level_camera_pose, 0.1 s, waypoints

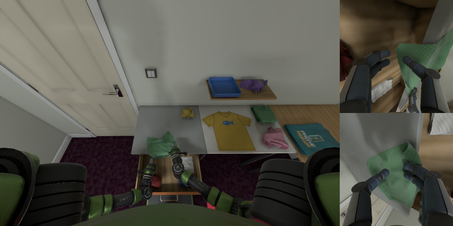R 23 901 283, -13 84 52, 2 53 -85, 31, tips 0 -24 146, 12 24 147, -12 23 147. L -129 965 194, 12 76 64, -2 -64 77, 26, tips 0 22 145, 12 -21 147, -12 -21 147. Base. Head 0 55. Camera 1729, 0 82 57, 100 0 0
R506725321487584552502553415031t500500500i500500500m500500500 L468741298512576564498436577026t500500500i500500500m500500500 B500500500 E500500

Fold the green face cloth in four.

R506726321487585552501552415035i500508502 L468744298511577563499437577026 E499500
